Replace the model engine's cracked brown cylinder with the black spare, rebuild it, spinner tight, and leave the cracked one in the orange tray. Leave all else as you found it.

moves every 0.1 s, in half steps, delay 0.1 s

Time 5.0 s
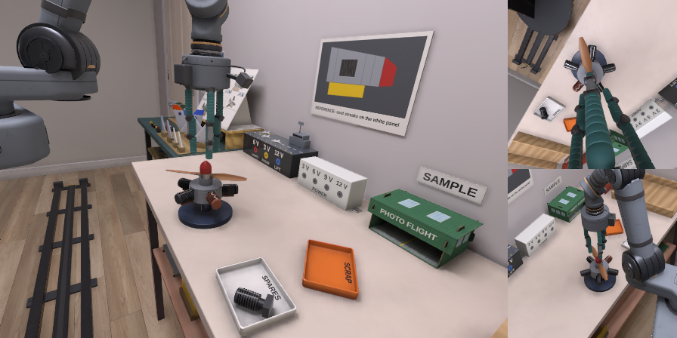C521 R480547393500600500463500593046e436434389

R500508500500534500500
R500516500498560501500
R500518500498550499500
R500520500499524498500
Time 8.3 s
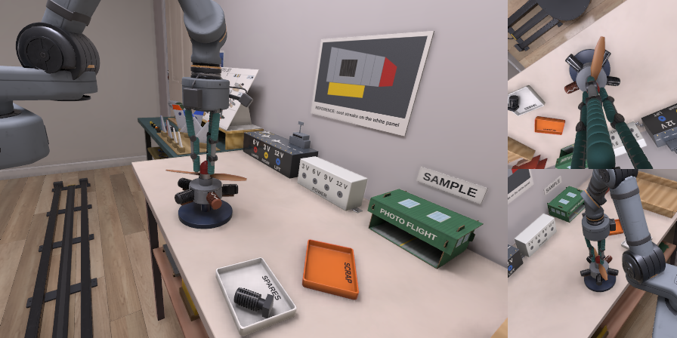C521 R480557393500600499422501563026e443438390

R502500499502378501500
R502500499502378501500
R502500499502378501500
R502500499502378501500
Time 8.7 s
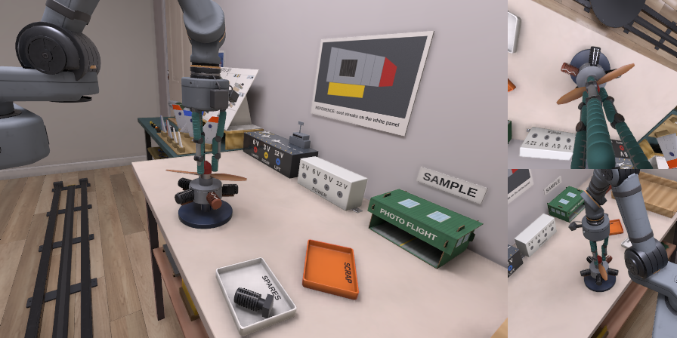C521 R480557393501600499402501478026e444437388

R502500499502378501500
R502500499501378502500
R502500499501380502500
R502500499501380502500
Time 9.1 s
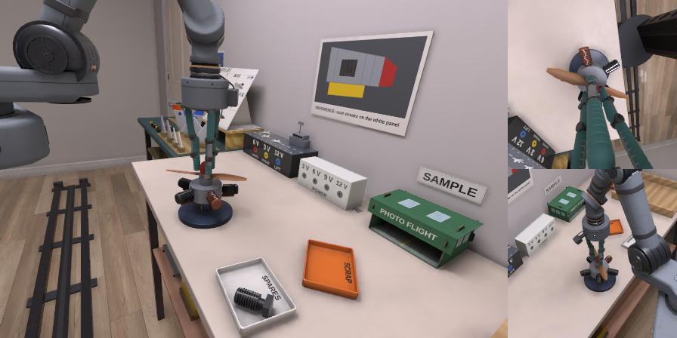C521 R480557393501600500457500410026e445436385

R502500499501378502500
R502500499501378502500
R502500499499378502500
R502498499499380502500
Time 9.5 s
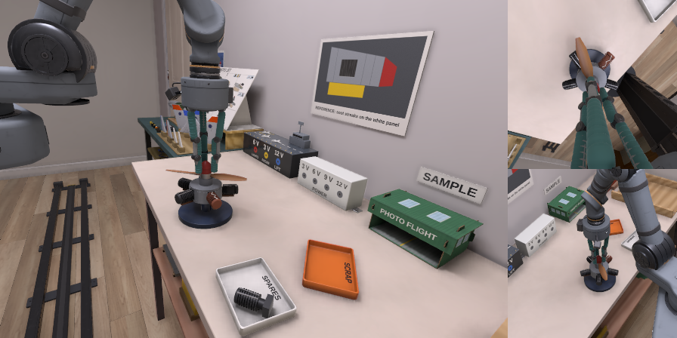C521 R480557393501600500543500410026e446436382

R501500498499380502500
R499500498499378502500
R500498500499378502500
R500498500499380502500
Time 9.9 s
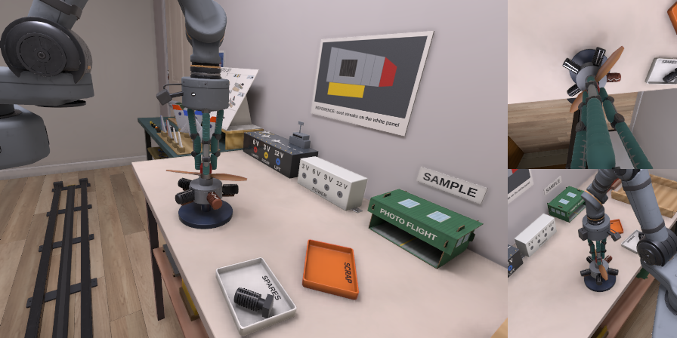C521 R480557393501600501597500478026e447436379

R499500498498380501500
R499500498498380501500
R499498498498380501500
R499498498500380500500
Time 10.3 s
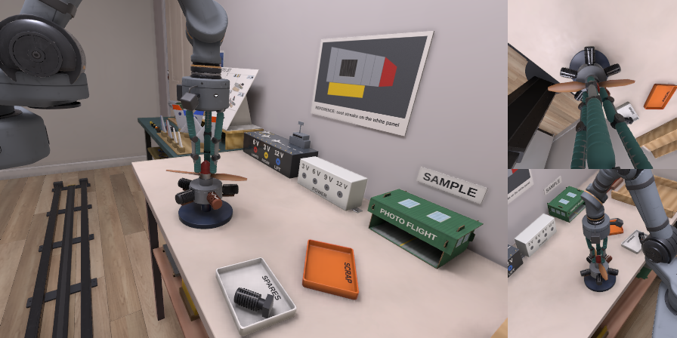C521 R480557393500600500578500562026e447437377

R499498498500380500500
R499498498500386500500
R499500498500428500500
R499500498500474500500
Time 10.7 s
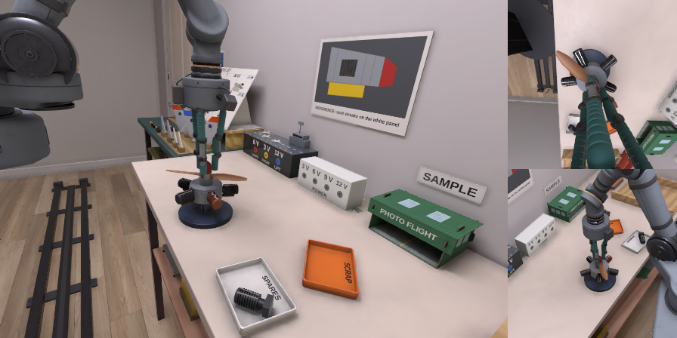C521 R480557393500600500507500600026e448437375

hold
hold
R499500498500528500510
R499500498498560501500
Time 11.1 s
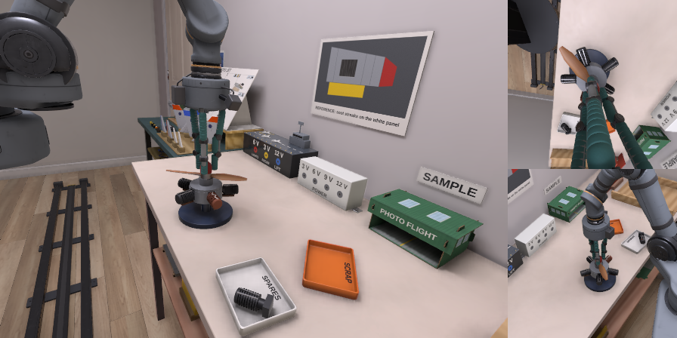C521 R480557393500600500504500600026e448438375

R500500500498590501500
R501498502500610500500
R500498500499620498500
R500500500498620501500
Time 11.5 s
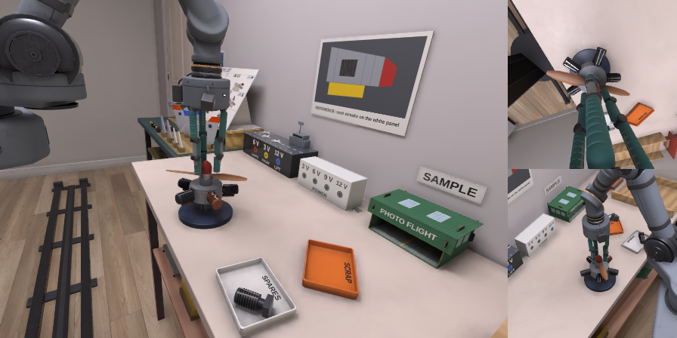C521 R480557393500600500567500574036e447437376

R500500500498620501500
R501500502500620500500
R498500501499620498500
R500500500498620501500
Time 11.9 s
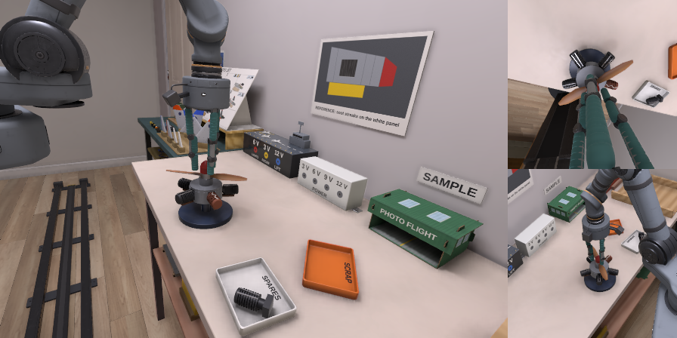C521 R480557393500600500600500493036e447437378

R500500500498620501500
R501500502500620500500
R500500500499620498500
R500500500498620501500e498500507
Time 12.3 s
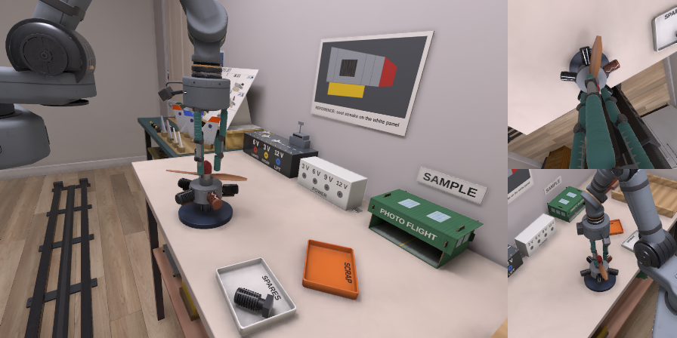C521 R480557393500600501557501418036e446436381

R500500500498620501500
R500500500500620500500
R500500500499620498500
R498498501498620501500
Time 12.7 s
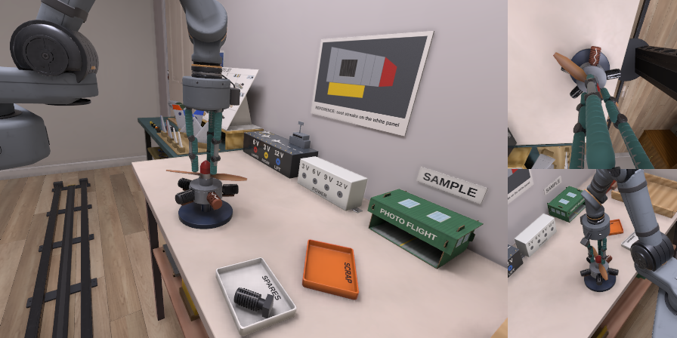C521 R480557393500600501472501404036e446436383

R500498500498620501500
R500500500498620501500
R501500502498620499500
R501500502498620499500
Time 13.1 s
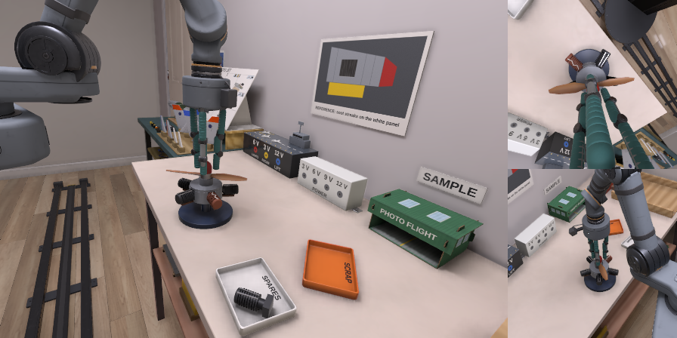C521 R480557393499600500407500462036e445437386

R500500500499620498500
R500500500500620500500
R500500500498620501500
R500500500498620501500
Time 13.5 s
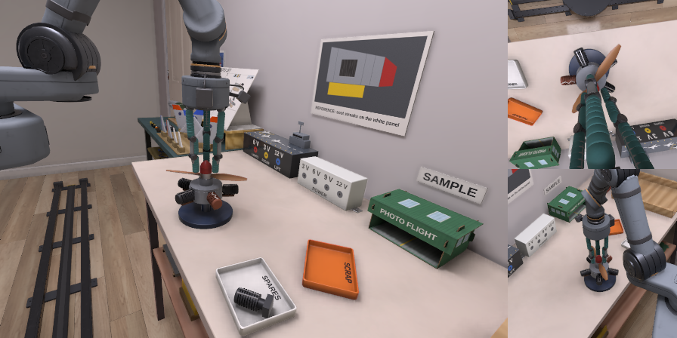C521 R480557393500600501413500549036e443437388

R500500500498620501500
R500500500498612501500
R500500500500572500500
hold
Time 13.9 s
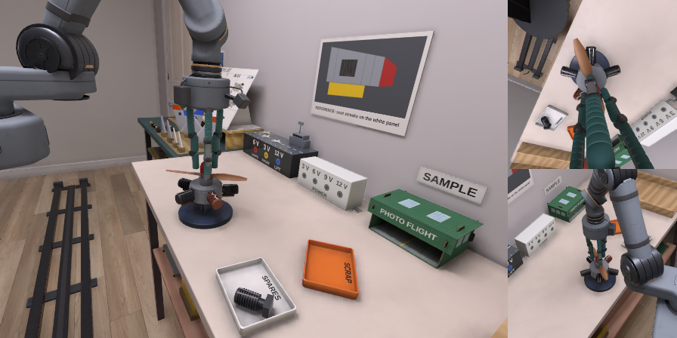C521 R480557393500600500477500597036e442438391

hold
hold
R500500500498464501464
R500500500500426500500
